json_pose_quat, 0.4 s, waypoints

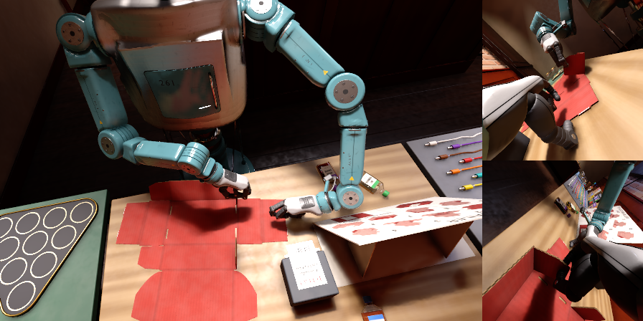R 411 128 60, 21 -2 -98, 9 100 0, 0, tips 18 36 106, 19 50 108, 6 44 64. L 466 262 16, 2 -45 -89, -4 89 -45, 31, tips 16 -15 107, 16 -78 107, 6 -44 74. Base. Camera 785 152 808, -57 0 -82, 8 100 -6
{"right": {"position": [0.411, 0.128, 0.060], "rotation": [0.105, 0.045, 0.993, -0.005], "gripper": 0.000, "thumb": [0.018, 0.036, 0.106], "index": [0.019, 0.050, 0.108], "middle": [0.006, 0.044, 0.064]}, "left": {"position": [0.466, 0.262, 0.016], "rotation": [0.006, -0.025, 0.972, -0.232], "gripper": 0.031, "thumb": [0.016, -0.015, 0.107], "index": [0.016, -0.078, 0.107], "middle": [0.006, -0.044, 0.074]}, "base": [0.000, 0.000, 0.000]}

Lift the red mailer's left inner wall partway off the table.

{"right": {"position": [0.411, 0.128, 0.073], "thumb": [0.019, 0.047, 0.101], "index": [0.021, 0.041, 0.101], "middle": [0.006, 0.044, 0.063]}, "left": {"position": [0.466, 0.262, 0.015], "rotation": [0.006, -0.025, 0.972, -0.233], "thumb": [0.016, -0.015, 0.106], "middle": [0.006, -0.044, 0.073]}}
